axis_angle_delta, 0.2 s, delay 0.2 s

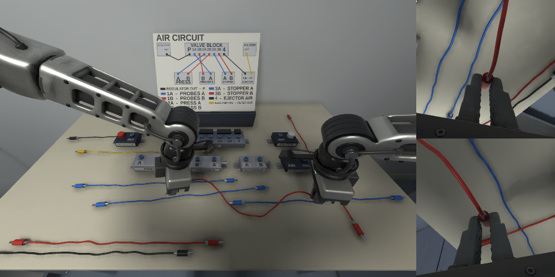R 296 -283 92, -6 -24 -97, 97 -24 0, 12. L 318 97 92, -7 23 -97, -96 -28 0, 12. Base. Head 0 45. Camera 121 0 477, 71 0 -71, 0 -100 0

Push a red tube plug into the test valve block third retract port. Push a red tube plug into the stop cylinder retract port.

right position: 4.0 2.2 2.3; rotation: 0.81 -0.30 -0.51 27.7; gripper: 0.0
left position: 6.5 -4.9 2.4; rotation: -0.73 -0.35 0.58 29.6; gripper: 0.0
base: 0.0 0.0 0.0
